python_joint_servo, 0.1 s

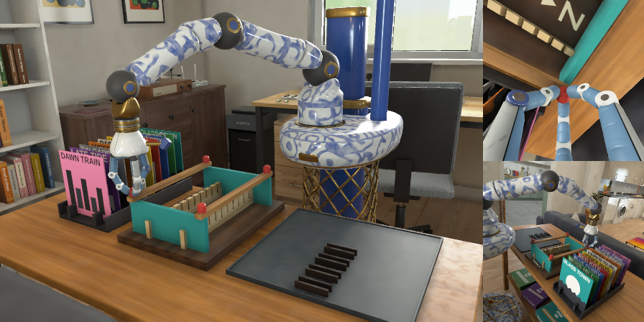R joints 32 63 19 56 -19 63 -15, 628 -248 138, 1 -1 -100, 100 1 1, 13, tips 0 -14 145, 12 7 145, -13 8 145. Torso joints 541. Base. Camera 1284 512 502, -79 -53 -30, -54 84 -4
arm.servo_j([0.562, 1.106, 0.335, 0.974, -0.340, 1.095, -0.263])
arm.gripper.move(0.013)
arm.move_thumb(0.000, -0.014, 0.145)
arm.move_index(0.012, 0.007, 0.145)
arm.move_middle(-0.013, 0.008, 0.145)
torso.move(0.541)
base.move(0.000, 0.000, 0.000)

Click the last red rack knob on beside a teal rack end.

arm.servo_j([0.560, 1.129, 0.335, 0.951, -0.338, 1.105, -0.268])
arm.gripper.move(0.015)
arm.move_thumb(0.000, 0.009, 0.131)
arm.move_index(-0.018, -0.010, 0.121)
arm.move_middle(0.017, -0.009, 0.121)
